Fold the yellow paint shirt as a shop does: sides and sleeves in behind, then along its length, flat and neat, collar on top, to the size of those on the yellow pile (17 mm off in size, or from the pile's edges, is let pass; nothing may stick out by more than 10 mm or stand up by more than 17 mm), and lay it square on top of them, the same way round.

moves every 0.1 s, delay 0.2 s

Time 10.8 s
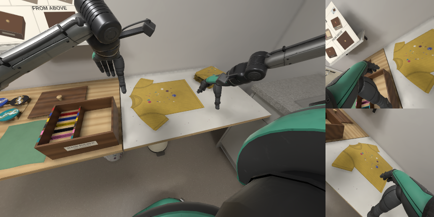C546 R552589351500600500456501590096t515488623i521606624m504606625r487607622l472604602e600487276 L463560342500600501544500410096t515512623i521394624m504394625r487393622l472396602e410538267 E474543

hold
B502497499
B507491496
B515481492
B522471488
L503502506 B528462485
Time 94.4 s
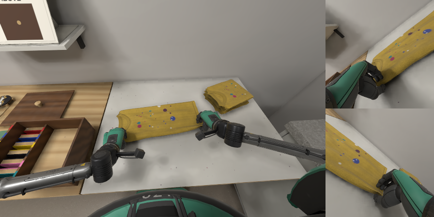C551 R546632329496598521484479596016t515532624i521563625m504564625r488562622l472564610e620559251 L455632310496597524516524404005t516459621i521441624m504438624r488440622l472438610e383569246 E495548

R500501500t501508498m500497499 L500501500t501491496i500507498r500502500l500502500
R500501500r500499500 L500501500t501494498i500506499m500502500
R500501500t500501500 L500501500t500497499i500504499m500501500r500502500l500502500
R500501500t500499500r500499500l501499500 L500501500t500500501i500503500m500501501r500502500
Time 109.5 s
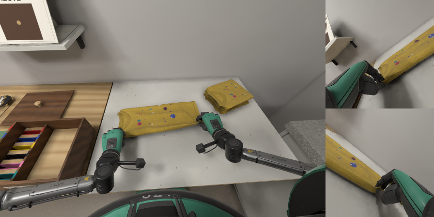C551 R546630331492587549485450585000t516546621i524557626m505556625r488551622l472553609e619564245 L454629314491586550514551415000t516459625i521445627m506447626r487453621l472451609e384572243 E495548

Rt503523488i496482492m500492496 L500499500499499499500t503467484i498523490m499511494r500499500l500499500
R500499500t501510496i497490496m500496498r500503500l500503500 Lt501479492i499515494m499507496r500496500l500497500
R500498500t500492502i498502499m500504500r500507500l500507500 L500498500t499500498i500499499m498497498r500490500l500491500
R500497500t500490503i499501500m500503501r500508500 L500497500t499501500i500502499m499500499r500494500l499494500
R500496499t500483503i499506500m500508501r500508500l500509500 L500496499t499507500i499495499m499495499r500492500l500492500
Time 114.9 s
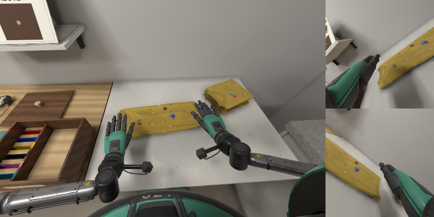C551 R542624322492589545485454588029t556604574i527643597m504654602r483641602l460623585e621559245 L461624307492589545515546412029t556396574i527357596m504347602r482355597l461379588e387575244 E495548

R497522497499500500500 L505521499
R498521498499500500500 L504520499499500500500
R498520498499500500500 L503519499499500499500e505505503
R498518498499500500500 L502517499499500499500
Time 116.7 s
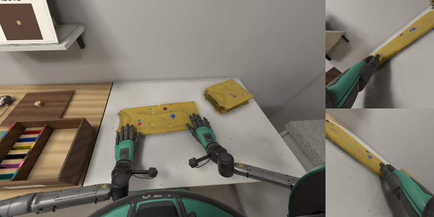C551 R541643320492590542485457589029t555604574i527643597m504654602r483642602l460623585e615571242 L464643306493591542515542411029t556396574i527357596m504347602r482355597l461379588e392581244 E495548

R500504500 L500505500
R500504499 L500505500
R500505499 L500504500
R500505500 L500504499
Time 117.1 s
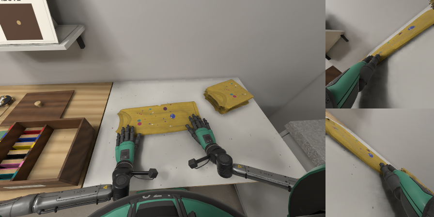C551 R540645320492590542485457589029t555604574i527643597m504654602r483642602l460623585e615572242 L464645306493591542515542411029t556396574i527357596m504347602r482355597l460380588e393582244 E495548

R500505500 L500505500
R500505500 L500505500l500498497
R500505499 L500505500
R500505499r500499500 L500504499
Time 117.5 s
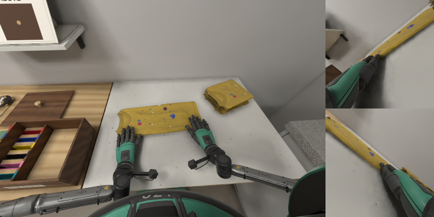C551 R540648320492590542485457589029t555604574i527643597m504654602r483642601l460623585e614574242 L464647306493591542515542411029t556396574i527357596m504347602r482355597l460379588e393583244 E495548

R500505499r500500499 L500505499
R500504500r500500499 L500505500i500500501
R500504500r500500498 L500505500i500501502
Rr500501497 Li500502503l500501500
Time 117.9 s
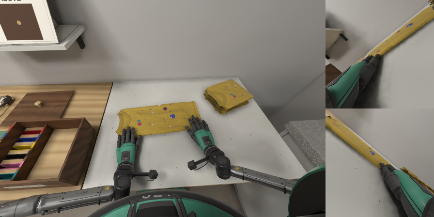C551 R540649320492590543485456589030t555604574i526643597m504654602r483644599l460623585e613574241 L464649306493590542515543411031t556396574i527355595m504345600r482354597l461379588e394583244 E495548

R500503500498500500500r500501497 Lm500502503l499498496
Rr500501496 Li500503504r501501501l500500499
Rr499502494 Lm500503503l499497495
Rm500499501r499503493 Li500504504r500502501l500500498
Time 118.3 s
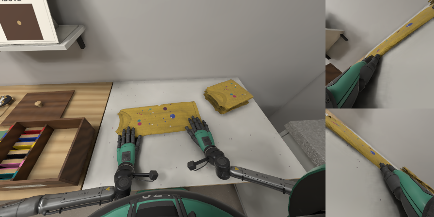C551 R540649320493590543485456589030t555604574i526644596m504654601r483645598l460623585e613575241 L464649306492590543515544411031t556396574i527355595m504345600r482354597l461379587e394584244 E495548

Ri501499501m500498501r499502495 Li500504504m500503503l499497493
Ri501499502r500498503 Lm500503504r500501501l499499496
Rm500498502r501496507 Li500504504r500501502l499498495
Ri500498503r501498505 Ll500499500
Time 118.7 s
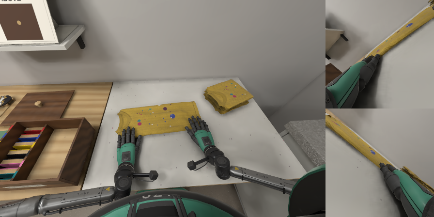C551 R540649320492590543485457589030t555604574i527645595m504654601r482648591l460623585e613575241 L464649307492590543515544411031t556396574i527355595m504346601r482355597l460377585e394584244 E495548

Rm500498503 Li500504505l500499500
R500500500i500498502r500499502 L500502499i500504505m500504504l500501502
R500496500 L500497500l500501502
R500491501m500498502r500499502 L499492501497500499500i500505505
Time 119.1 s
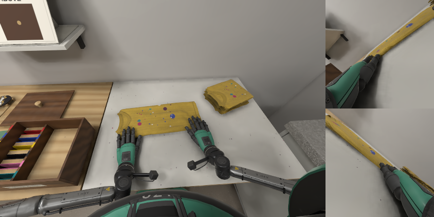C551 R540649320492590543485457589030t555604574i527644597m504654601r482646596l460623585e613575241 L464649307492590543515544412030t556396574i527356596m504346601r482355597l460376583e394584244 E495548

R500486502498500499500i500498501 L499487502
R500483503i500498500m500501499 L500483503498500500500r500499499
R500482504i500504495 L500482504i500499499m500498499
R500483506r500500499 L499484506499500500500i500497497m500497497
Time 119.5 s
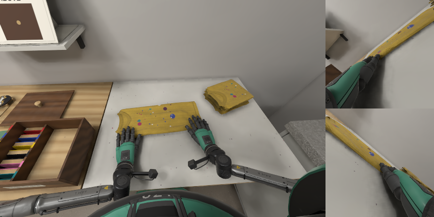C551 R540645320493591541484458589027t555604574i527639602m504652603r482645598l460623585e615572242 L464645306493591541515542410026t556396574i527360600m504349605r482356599l460377585e392582243 E495548

R498485510 L498486509i500497497
R497487514 L498487514i500498498
R496489520 L496489520m500501500
R496490525 L495490526m500501500e498493512
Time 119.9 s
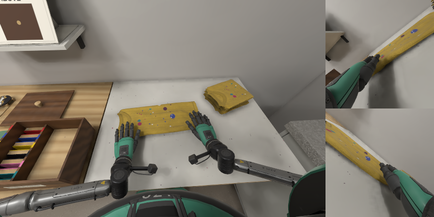C551 R540639323493591541485458590029t555604574i527643597m504653602r482644597l460623585e616570244 L463639310493591540515541410028t556396574i527358598m504349605r482355598l460377585e391580245 E495548

R495493528 L493494529m500496495
R495496529 L494496530
R495498528 L494499528
R495500526 L494500527
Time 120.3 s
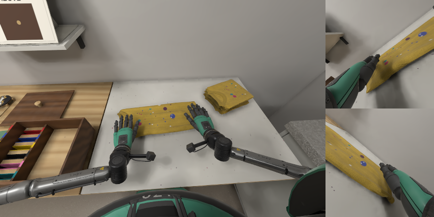C551 R538635333493591541484459590029t555604574i527644597m504653602r482645597l460623585e613573249 L461635320493591540515541410027t556396574i527357597m504351607r482355598l460377585e391578249 E495548

R495501525e490507515 L494502527m500497496
R496502524 L495503526m500501500
R496502523 L495503525
R496503520 L495503522m500496495e503498510
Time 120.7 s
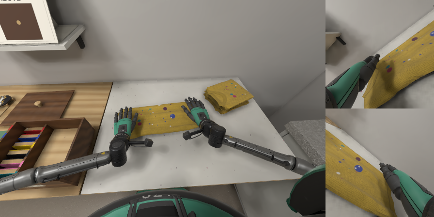C551 R536636344493591541484459590029t555604574i527644597m504653602r482645597l460623585e609576255 L459636331493591540516541410028t556396574i527357597m504350606r482355598l460377585e392577253 E495548

R497504518 L496504519e504498510
R497506517500500500500 L496506517
R497508514 L497508515
R498509512 L498510512m500501500
